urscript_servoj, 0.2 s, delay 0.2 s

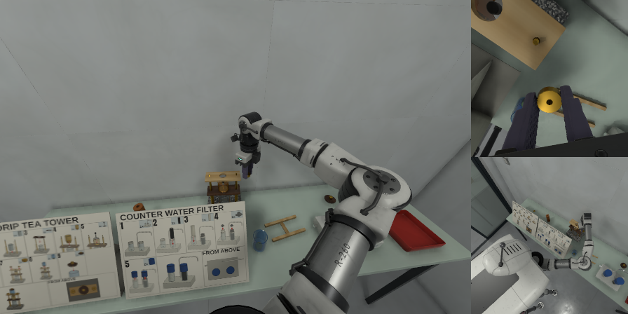R joints 53 105 -86 95 -75 93 -11, 762 -36 269, 0 0 -100, 82 -58 0, 25. Torso joints 671. Base. Camera 258 2 700, 82 2 -57, 2 -100 0
servoj([0.9250, 1.8276, -1.4953, 1.6636, -1.3078, 1.6230, -0.2000])
rq_move(198)
set_torso([0.671])
set_base([0.000, 0.000, 0.0000])

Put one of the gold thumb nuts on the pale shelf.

servoj([0.8004, 1.8404, -1.5079, 1.5566, -1.3009, 1.6402, -0.1845])
rq_move(255)
